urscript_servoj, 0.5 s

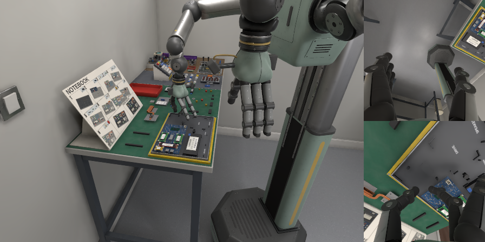R joints 79 38 -108 104 -67 -15 33, 469 -182 73, 3 2 -100, -51 86 0, 18, tips 0 -20 144, 23 103 129, 0 16 146, -23 101 129. L joints 150 66 -138 128 -84 22 -126, 396 362 359, 0 0 -100, 1 -100 0, 126, tips 0 76 145, 23 -74 147, 0 -74 147, -23 -74 147. Torso joints 890. Base. Camera 615 798 620, -14 -84 -52, -99 17 0
servoj([1.3874, 0.6693, -1.8764, 1.8103, -1.1638, -0.2596, 0.5752]) # right
rq_move(218) # right
set_thumb([0.000, -0.020, 0.144]) # right
set_index([0.023, 0.103, 0.129]) # right
set_middle([0.000, 0.016, 0.146]) # right
set_ring([-0.023, 0.101, 0.129]) # right
servoj([2.6217, 1.1449, -2.4147, 2.2362, -1.4636, 0.3819, -2.1949]) # left
rq_move(0) # left
set_thumb([0.000, 0.076, 0.145]) # left
set_index([0.023, -0.074, 0.147]) # left
set_middle([0.000, -0.074, 0.147]) # left
set_ring([-0.023, -0.074, 0.147]) # left
set_torso([0.890])
set_base([0.000, 0.000, 0.0000])

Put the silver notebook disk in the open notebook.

servoj([1.3969, 0.8654, -1.8707, 1.7334, -1.1409, -0.1958, 0.6682]) # right
rq_move(230) # right
set_thumb([0.000, -0.016, 0.144]) # right
set_index([0.023, 0.102, 0.130]) # right
set_middle([0.000, 0.011, 0.145]) # right
set_ring([-0.023, 0.102, 0.130]) # right
servoj([2.6226, 1.1434, -2.4138, 2.2356, -1.4648, 0.3840, -2.1948]) # left
set_torso([0.889])
set_base([0.000, 0.000, 0.0003])
